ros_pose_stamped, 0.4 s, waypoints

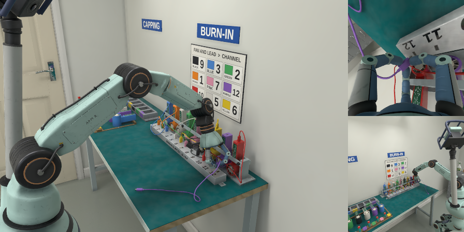R 613 -21 68, 9 -38 -92, 89 44 -10, 16, tips 0 -16 132, 15 8 131, -13 7 132. Base. Camera -26 -803 683, 45 81 -37, 87 -49 -1
pose: {position: {x: 0.6130, y: -0.0213, z: 0.0680}, orientation: {x: 0.510, y: 0.836, z: -0.144, w: 0.141}}
gripper: {position: 0.0162}
thumb: {thumb_x: 0.0000, thumb_y: -0.0163, thumb_z: 0.1316}
index: {index_x: 0.0147, index_y: 0.0084, index_z: 0.1309}
middle: {middle_x: -0.0131, middle_y: 0.0074, middle_z: 0.1319}
base: {forward: 0.0000, left: 0.0000, turn_left: 0.000}

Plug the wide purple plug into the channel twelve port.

pose: {position: {x: 0.6181, y: -0.0217, z: 0.0538}, orientation: {x: 0.506, y: 0.838, z: -0.143, w: 0.146}}
gripper: {position: 0.0012}
thumb: {thumb_x: 0.0000, thumb_y: -0.0133, thumb_z: 0.1306}
index: {index_x: 0.0127, index_y: 0.0074, index_z: 0.1299}
middle: {middle_x: -0.0091, middle_y: 0.0034, middle_z: 0.1299}
base: {forward: 0.0001, left: 0.0002, turn_left: 0.000}
